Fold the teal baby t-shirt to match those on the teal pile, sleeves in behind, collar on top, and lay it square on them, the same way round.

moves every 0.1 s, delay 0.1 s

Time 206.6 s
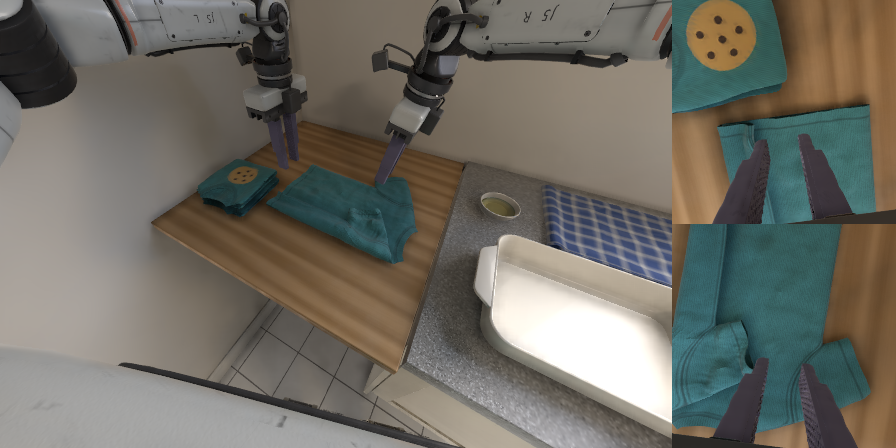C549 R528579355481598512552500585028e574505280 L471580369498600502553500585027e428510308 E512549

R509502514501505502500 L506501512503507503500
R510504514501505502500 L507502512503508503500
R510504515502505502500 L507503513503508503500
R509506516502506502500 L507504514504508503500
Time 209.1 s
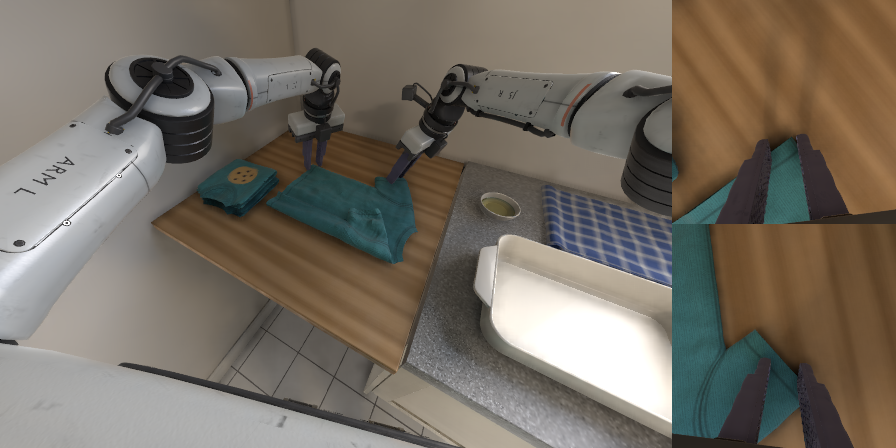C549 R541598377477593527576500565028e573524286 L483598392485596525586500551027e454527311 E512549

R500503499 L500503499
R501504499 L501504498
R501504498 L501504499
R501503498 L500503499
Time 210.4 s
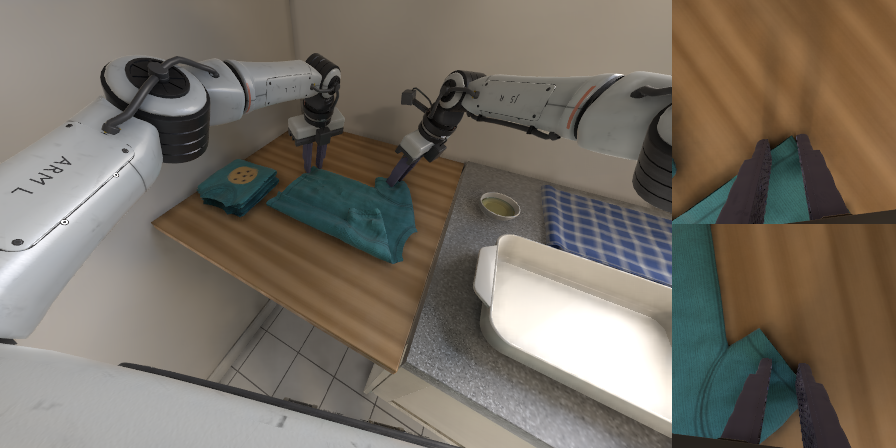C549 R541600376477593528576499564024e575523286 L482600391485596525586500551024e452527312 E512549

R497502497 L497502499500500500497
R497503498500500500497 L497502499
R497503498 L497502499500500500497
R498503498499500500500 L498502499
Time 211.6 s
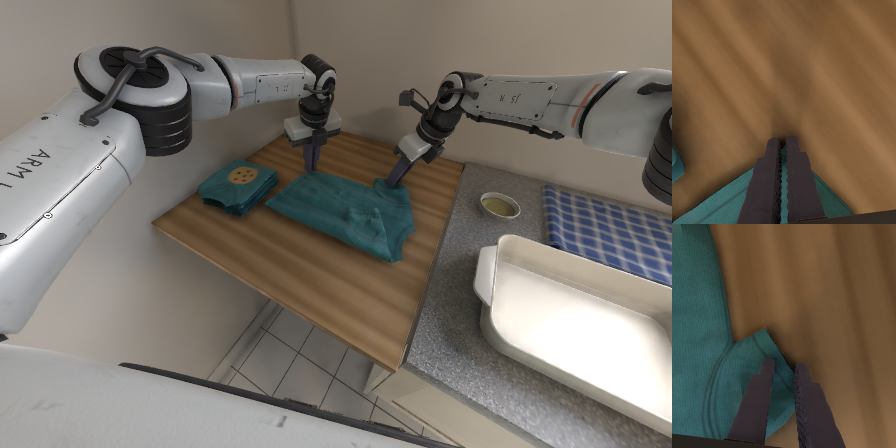C549 R540600374477593528576499565021e576522285 L481600390486596525586500550002e448525312 E512549

R500503500499500500497
hold
hold
R500503500500500500497
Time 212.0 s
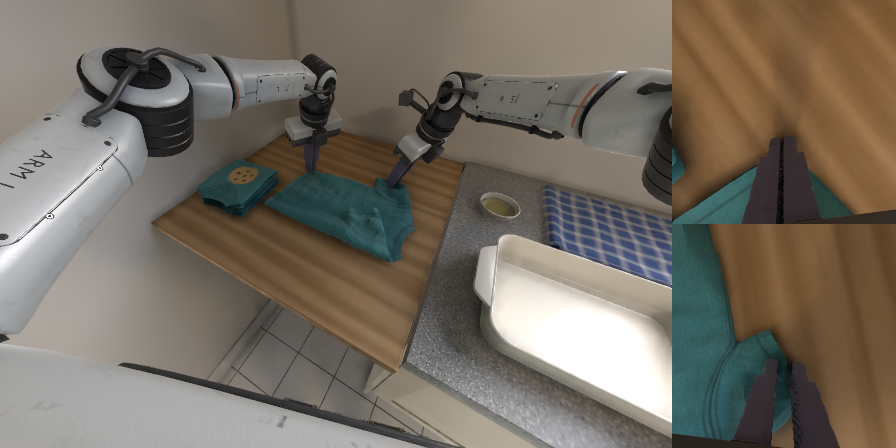C549 R540600374477593527576500565013e576522286 L481600390485596525586500550002e449525312 E512549

hold
R500502499500500500497
hold
R500503500499500500497
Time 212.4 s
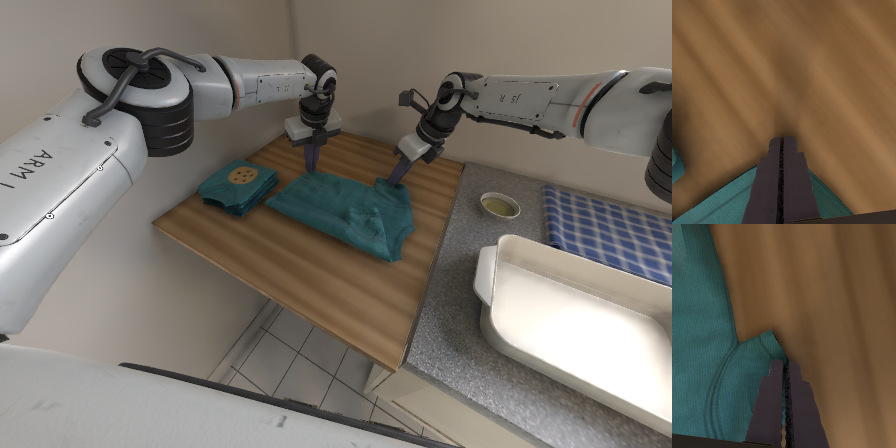C549 R540600374477593528576499565004e576521285 L481600390485596525586500550002e449525312 E512549

hold
hold
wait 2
R500502500500500500506
R500500500500499500500 L501501500500499500500
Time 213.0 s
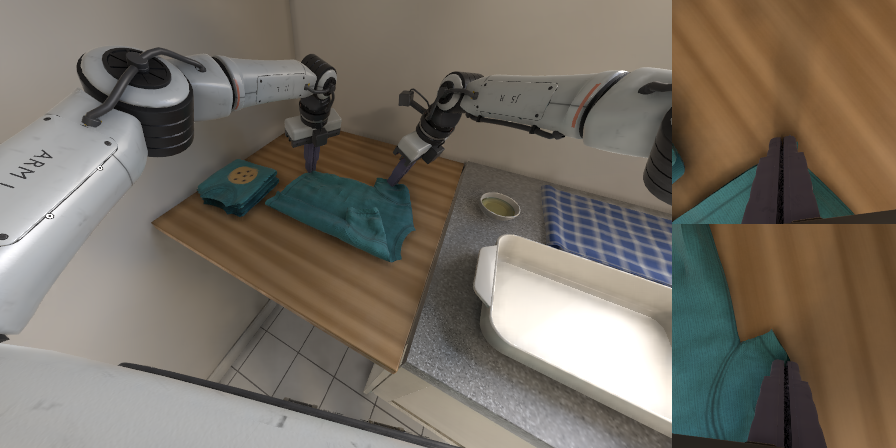C549 R540600374477593527576500565002e576522286 L481600390485596525586500550002e449525312 E512549

R500497500 L500500500
R499494499500499500500 L500498500500499499500
R499490498500498499500 L500497500500498499500
R499489497500498499500 L500496500500498499500
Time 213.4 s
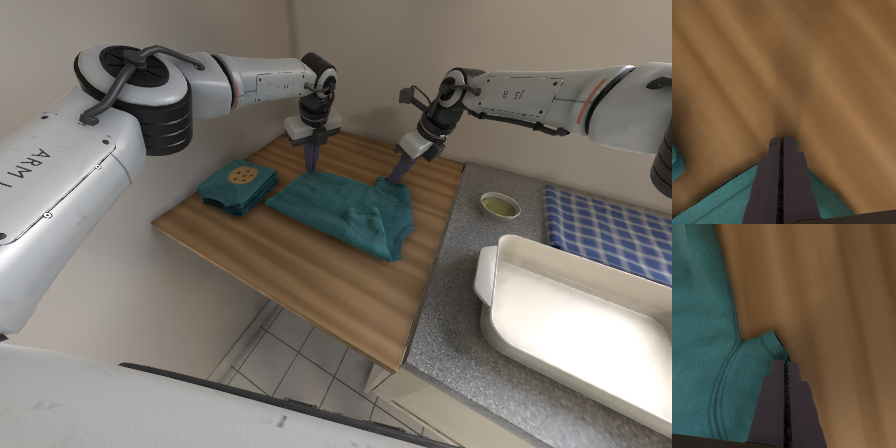C549 R539598374477593527575499566002e576521285 L481599390485596525585499552002e448525312 E512549

R498488497500498499500 L500495500500498499500
R498488496501498499500 L499495499501498499500
R497487495501497499500 L498495499501497499500
R497486494500497498500 L498495498500497499500
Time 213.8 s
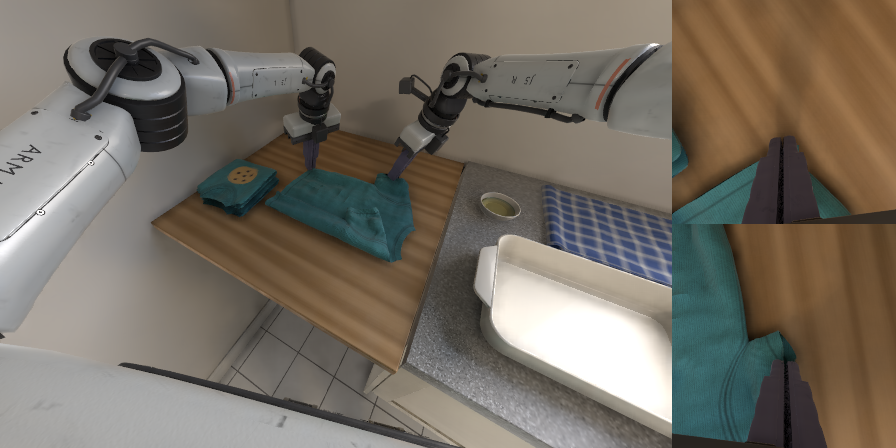C549 R538592372478594527572497569002e577516284 L480597390486596525583498555002e447523312 E512549

R496486493500497498500 L499494498500497498500
R495487492500497499500 L499494498501497498500
R495488491501496499500 L498494498501496498500
R494489488501495498500 L498495496500495498500
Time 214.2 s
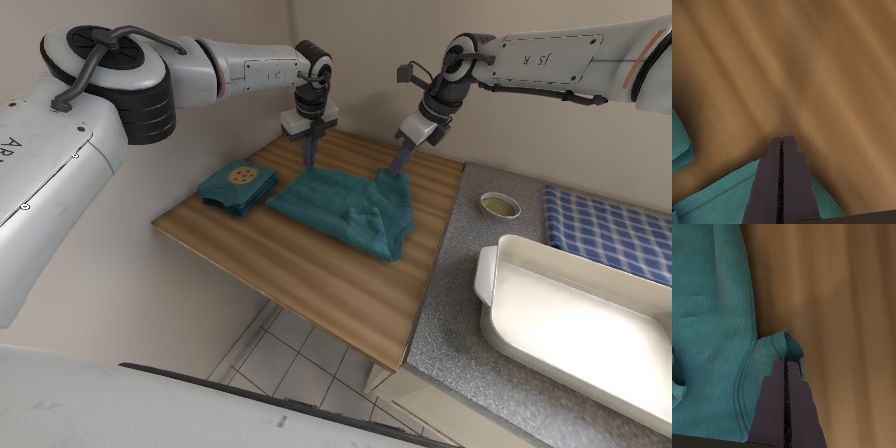C549 R536586368479594527569495572002e578511282 L480594389487596525580495560002e444521311 E512549

R493488486501494497500 L497495495500494497500
R491488483500493496500 L496494494500493496500
R489489481500493496500 L496494493500492496500
R488490480501493497500 L495496492500492497500e488489496
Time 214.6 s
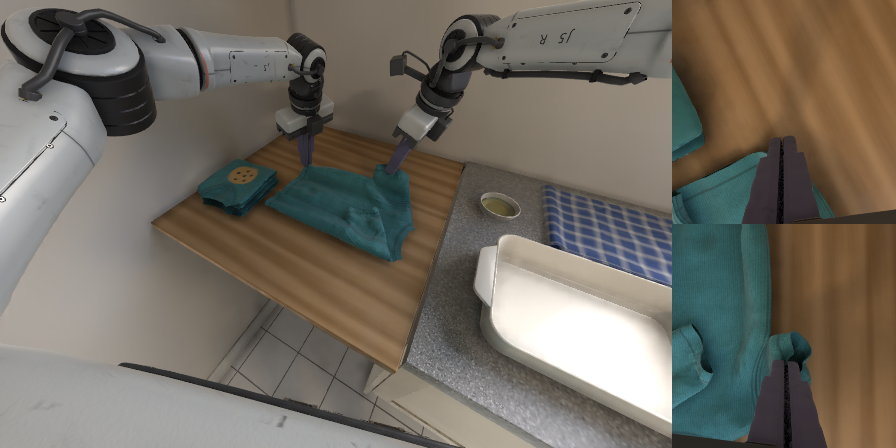C549 R532581361481595526561490579002e580504278 L478592386490596524573491568002e439518311 E512549

R488492479501493497500 L495496492501492497500
R488495479501493497500 L495497492500492496500
R488497480501493496500 L495499492500492496500
R488500480500493496500 L495501492500492496500
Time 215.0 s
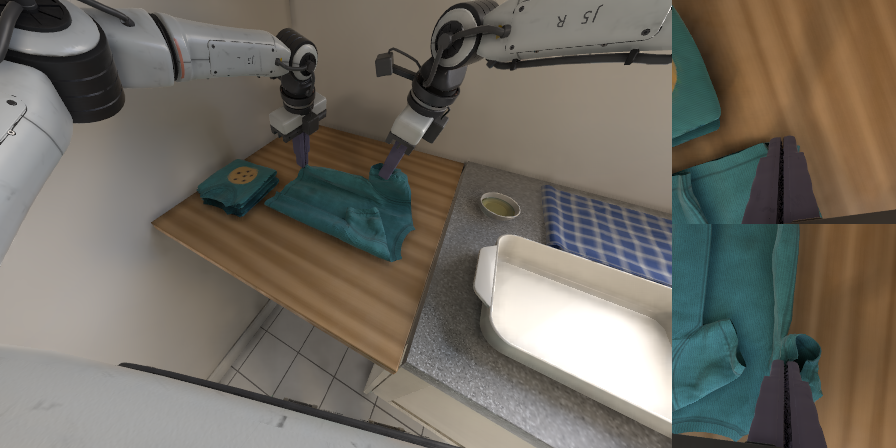C549 R527578353483595526553486584002e581499275 L476591383492597524564487575002e435514310 E512549

R488503480500494496500 L496501492500492495500
R489506480500494497500 L496502493500492495500
R489507481500494497500 L496503493500493496500
R489508482501494496500 L496503493500493496500
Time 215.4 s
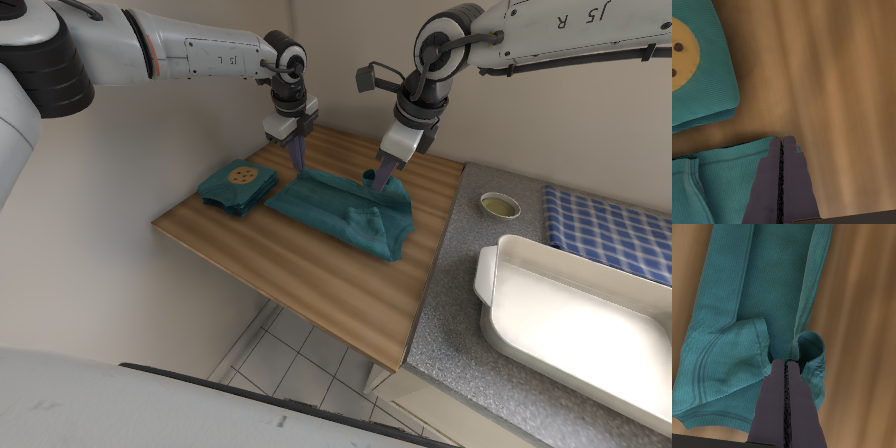C549 R522580344486596525543483588002e580495273 L474591380496597524554482583002e429513309 E512549

R490509483501494496500 L496503494500493496500
R491509485500494497500 L496504495500494496500
R493509487500495497500 L497504495500495496500
R493510489501496497500 L497504496500495497500
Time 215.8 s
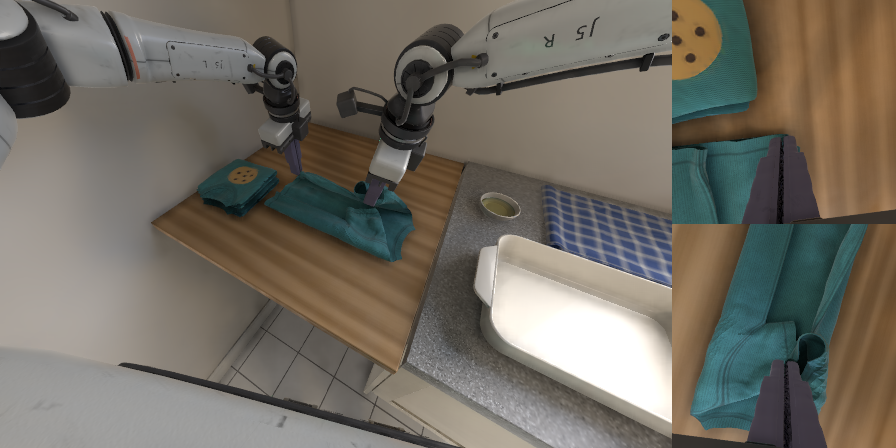C549 R518584337489596525534480592002e577492272 L473593377499597524544479587002e423512307 E512549

R493510489501497498500 L498504496500496497500
R495510491501497498500 L498505497500497498500
R496511493501497499500 L498505497501497498500
R496511493500497499500 L498505497501497498500
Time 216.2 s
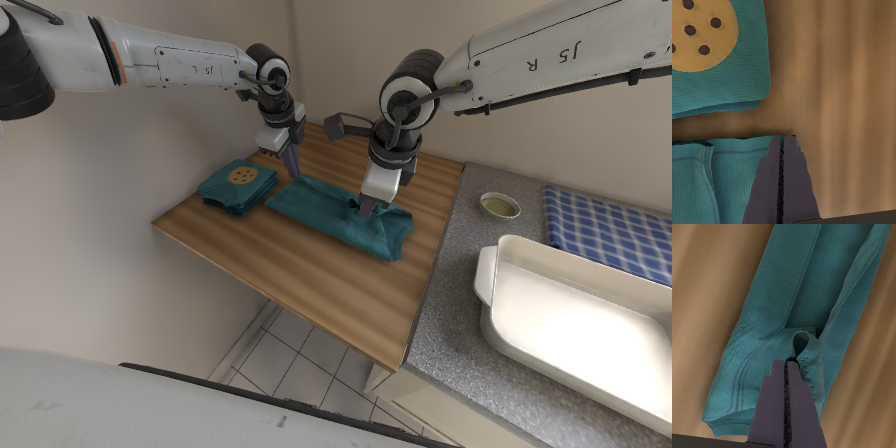C549 R515589332491596527528477593002e574491272 L472595375502597524537476590002e419513306 E512549

R496511493500497498500 L498504498500497498500
R497510495501498498500 L499504498500498498500
R498508496501499499500 L499504498500498498500
R498506497500499499500 L499503499
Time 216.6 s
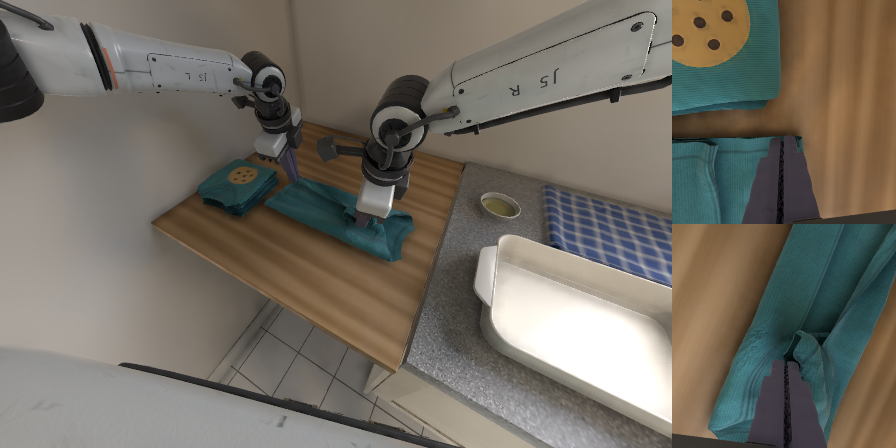C549 R514593329492596527525475594002e572491273 L471597374504597525533475591002e417513306 E512549

R499506498500499499500 L499503499500499499500
hold
R500501499
hold
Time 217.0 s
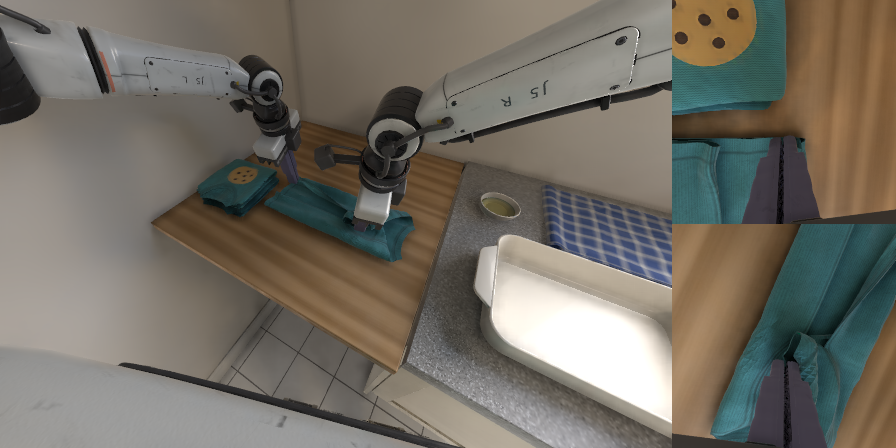C549 R513595329493596527524475594002e571492273 L471598374505597525532475591002e416513306 E512549

hold
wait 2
R500500500500500500530 L500500500501500500528
hold
hold
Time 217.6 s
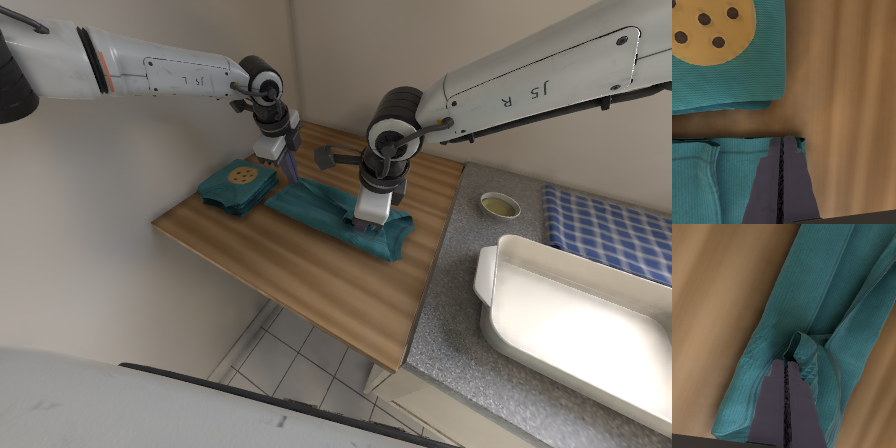C549 R513595329493596527524475594002e571492273 L471598374505596526532474591002e416513306 E512549

hold
hold
hold
hold
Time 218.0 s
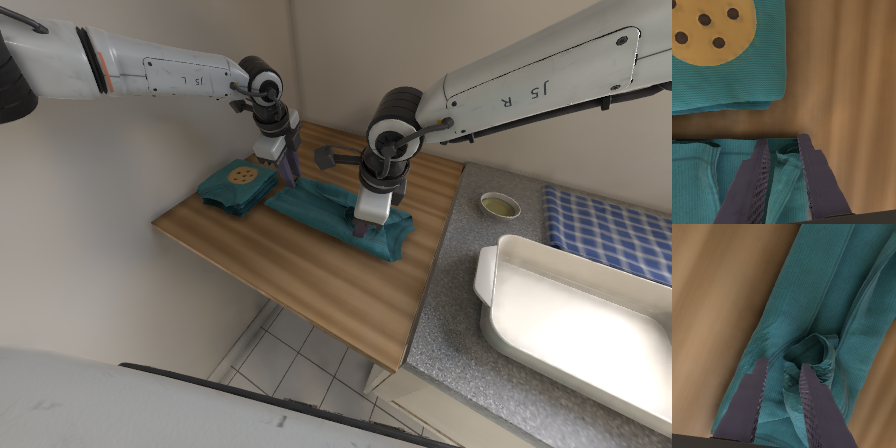C549 R513595329493596527524475594032e571492273 L471598374505596526532474591030e416513306 E512549

R500501500 L500501500
R500502500 L500502500
hold
R499501499 L500501500
R499501499 L500501499
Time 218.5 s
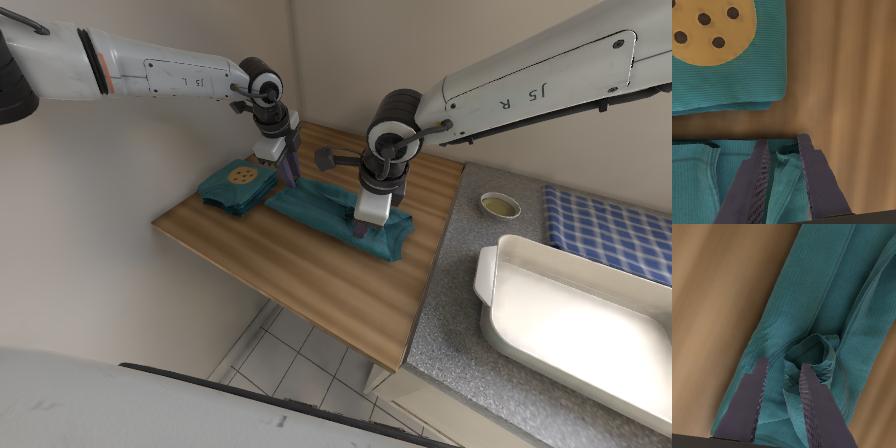C549 R513595329493596527524475594032e570492274 L471598374505596526532474591030e416514306 E512549

R499501499
L499501499499500500500
R499500498500501501500 L499501498499501501500
R497499495499501502500 L498500495498502501500
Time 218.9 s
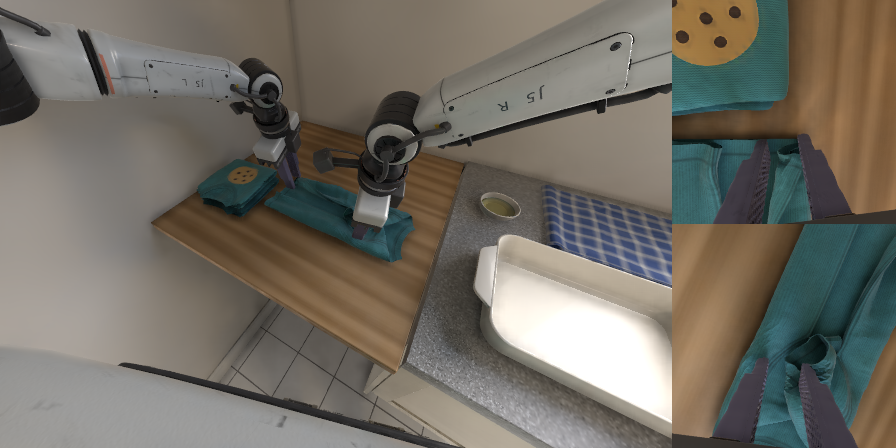C549 R513596328492596527525475594032e570492273 L470599373505597525533475591030e416514306 E512549

R496498494498502502500 L497499492498502500500
R496498493498502501500e497496498 L496499491498502500500
R495497493498502501500 L495498491498503500500
R496496493498503502500 L496497492497503500500
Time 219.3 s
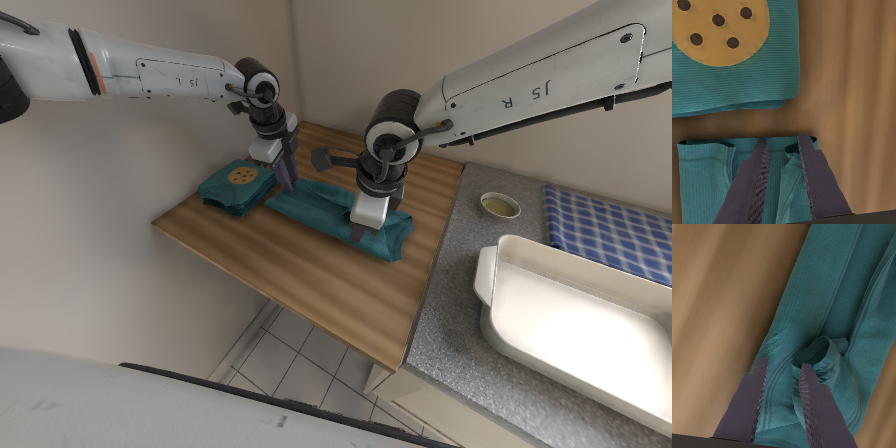C549 R511595325491596525527478594032e570491273 L469599370505597522536478591030e414513305 E512549

R497495495497504503500 L497496493496503501500
R497492496495505503500 L498493494494504502500
R497488497494506504500 L498488495494504502500
R497484497495507504500 L498484495494504502500
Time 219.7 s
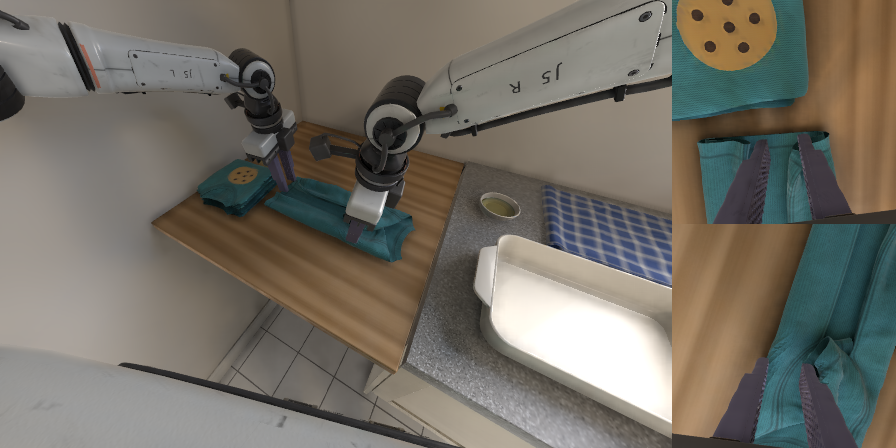C549 R509591323488597519536486592032e572491272 L467595367504599514541486590030e413513305 E512549

R497481497495506503500 L498480495494504502500
R498481497495505503500 L498479496494503502500
R498481499496505503500 L498480497495503502500
R498482499496505503500 L499481498496503502500
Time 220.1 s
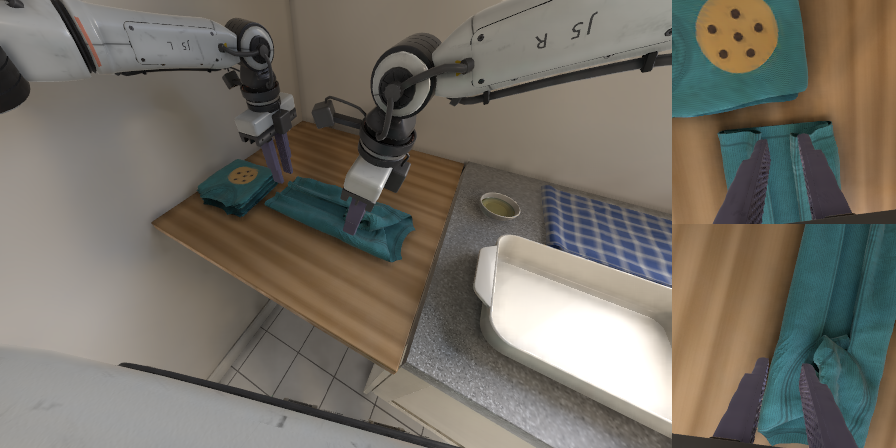C549 R509584322485598514544494590032e575491272 L467587365502600506546494589030e416511305 E512549

R498484499497504502500 L499483498496502501500
R499487500498503502500 L500486498497502501500
R499490500498502501500 L500489499498501501500
R500495500 L500494499
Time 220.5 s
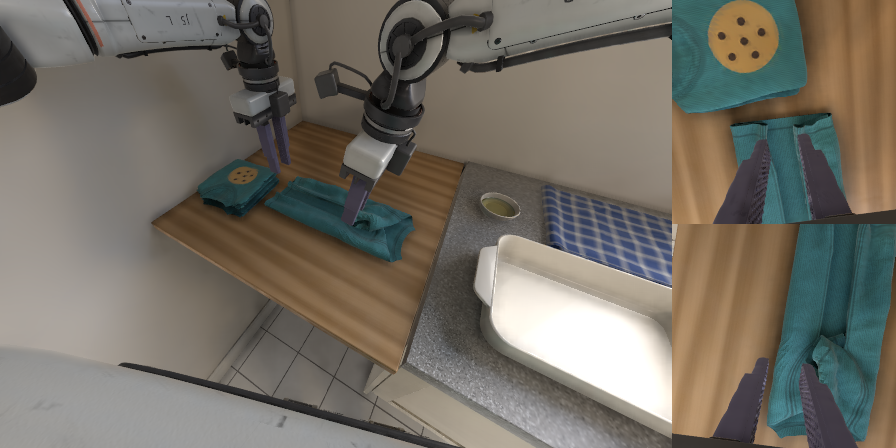C549 R508576322482598510549500587032e576490270 L466579364500600500549500587030e419509305 E512549

hold
hold
R500500500
hold
Re508510505
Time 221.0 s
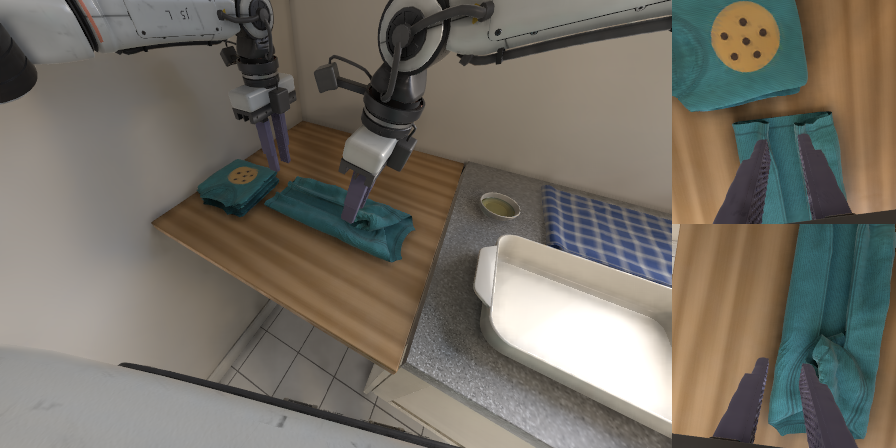C549 R508576322482598510549500587032e576490270 L466579364500600500549500587030e419509305 E512549

Re515522511
Re517527512
Re514529512
Re512531512 Le502497499
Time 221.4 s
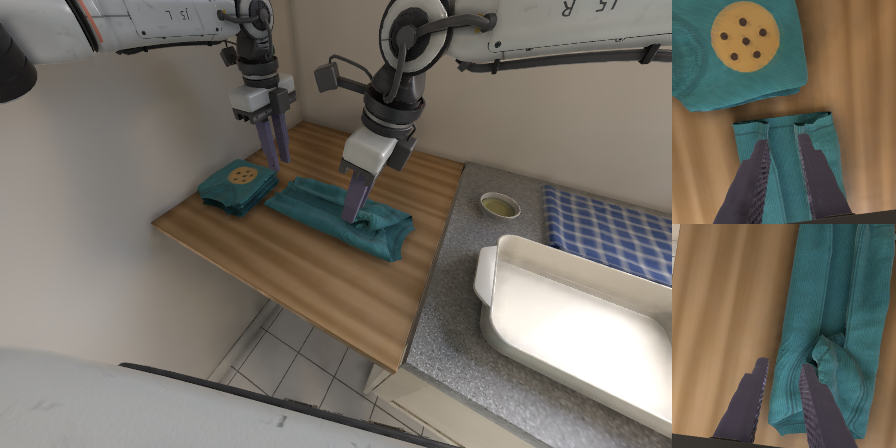C549 R508576322482598510549500587032e582501275 L466579364500600500549500587030e419509305 E512549

Re510531511
Re508531510
Re505534510
R499501500500501501500e503533509 L500500500500501500506
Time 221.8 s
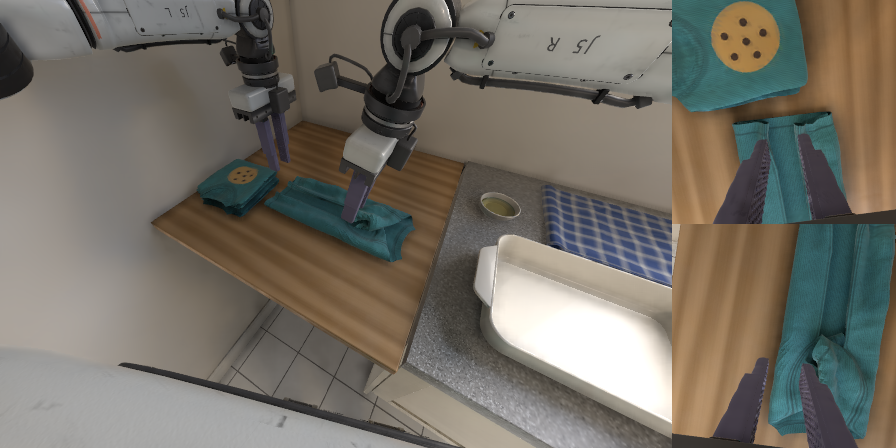C549 R508576322482598510549500587032e586515280 L466579364500600500549500587030e420508305 E512549

R497500502e499520506 L500500501500502500500
R494500503501501501500 L501500502500504500500
R490500505502501502500 L501501502500506500500
R489500506502501502500 L501501502500507499500
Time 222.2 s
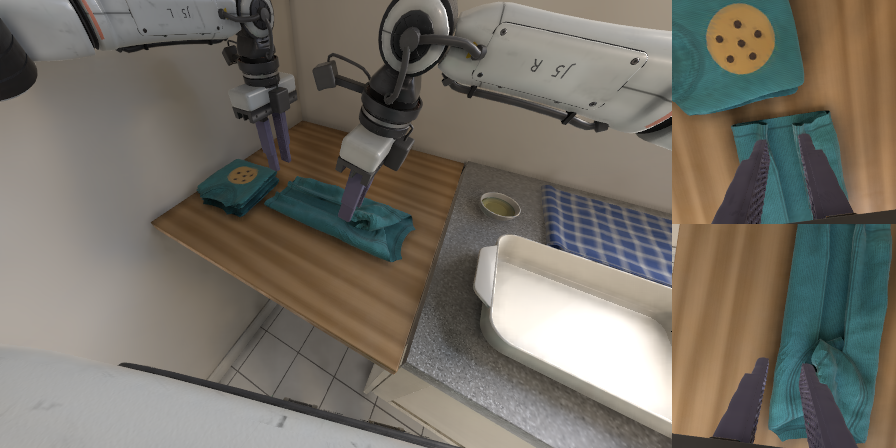C549 R505576323480597512551500586032e585520282 L467579365500600500554500584036e421508305 E512549

R487500507503502502500 L502500503500508499500
R485501508503502503500 L502500504501509499500
R484501509503502504500 L502501504501510499500
R483501510504502504500 L502501504501511499500
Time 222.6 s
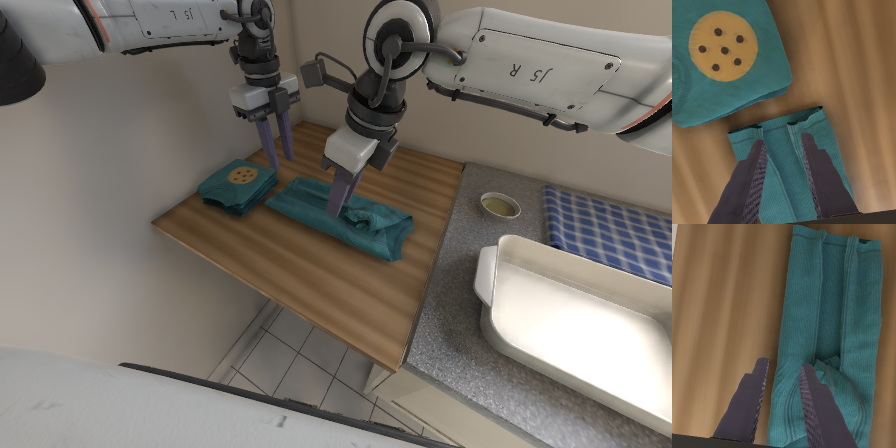C549 R499576327477596517553498585032e582521283 L468579366502600501565498576036e421510306 E512549

R481501510504503504500 L502501504501512499500
R480502511504503504500 L502502504501513499500
R480502511504503504500 L503503505501513499500
R481502512505503505500 L503503505500514499500
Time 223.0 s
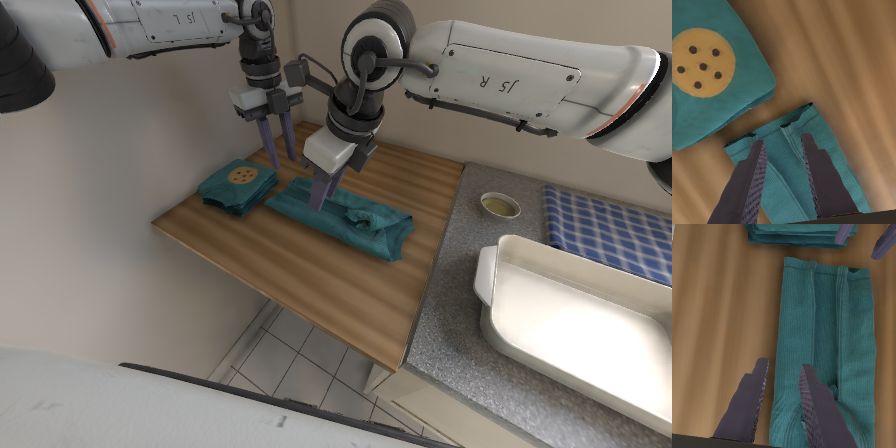C549 R491577331473594522556497582032e578522285 L468580368504600502577496563036e421511306 E512549

R480503512505503505500 L503503504500515499500
R479503512505504505500 L503503504501515499500
R479504512505504505500 L503503505501515499500
R480504512505503505500 L503504505501515499500
